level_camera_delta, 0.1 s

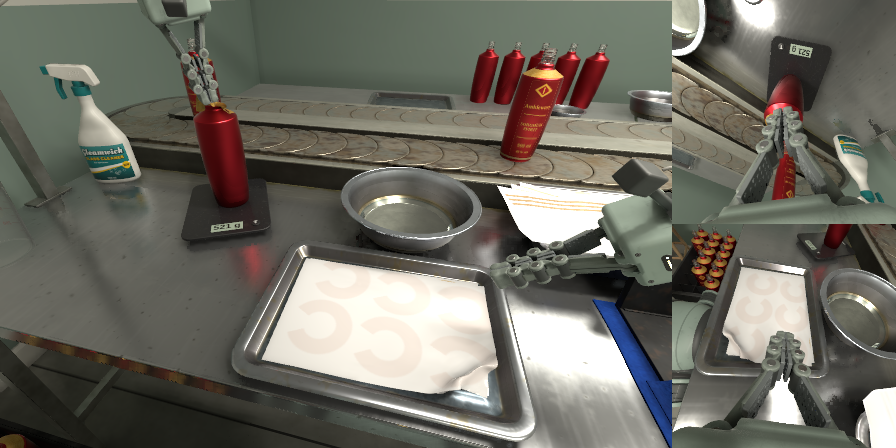R 211 280 288, -72 64 27, 36 0 93, 0. L -217 130 565, 3 97 23, -81 16 -57, 1. Camera 387, 0 58 82, 100 0 0

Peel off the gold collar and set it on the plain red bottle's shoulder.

R500500500 L499501499503513512499
